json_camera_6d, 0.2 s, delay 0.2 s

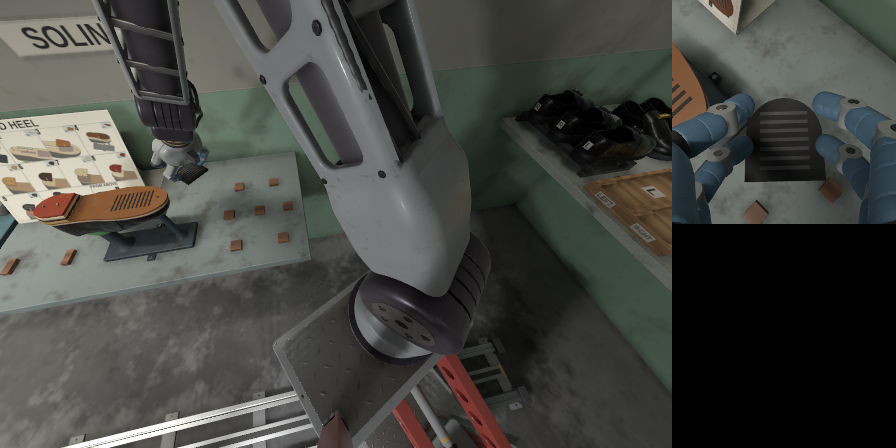R -406 -161 596, -48 16 86, 56 -70 44, 41, tips 18 -28 147, 18 29 147, -18 33 147, -18 -33 147. Base. Camera 644, 0 -56 -83
{"arm": {"position": [-0.406, -0.161, 0.596], "rotation": [-0.678, -0.691, -0.249, 0.556, -0.704, 0.441], "gripper": 0.041, "thumb": [0.018, -0.028, 0.147], "index": [0.018, 0.029, 0.147], "middle": [-0.018, 0.033, 0.147], "ring": [-0.018, -0.033, 0.147]}, "base": [0.000, 0.000, 0.000]}

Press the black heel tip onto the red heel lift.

{"arm": {"position": [-0.501, -0.146, 0.554], "rotation": [-0.771, -0.516, -0.374, 0.279, -0.801, 0.530], "gripper": 0.041, "thumb": [0.018, -0.029, 0.147], "index": [0.018, 0.029, 0.147], "middle": [-0.018, 0.006, 0.138], "ring": [-0.018, -0.004, 0.137]}, "base": [0.000, 0.000, 0.000]}
